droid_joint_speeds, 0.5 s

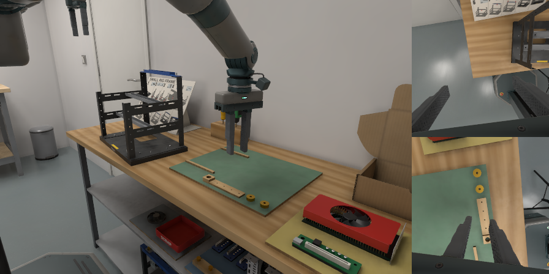R joints 94 78 -123 91 -90 61 -59, 486 -614 949, 0 1 -100, -95 31 0, 36. L joints 108 68 -82 116 -72 109 -129, 472 398 1307, 0 0 -100, 0 -100 0, 128. Torso joints 867. Base. Camera -76 -1057 1219, 67 68 -31, 71 -70 0

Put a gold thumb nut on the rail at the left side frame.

[-0.43, -0.15, 0.06, -0.70, 0.47, -0.27, -0.65, 0.72, 0.00, 0.00, 0.00, 0.00, 0.00, 0.00, 0.00, 0.00, 0.000, 0.000, 0.000, 0.000]
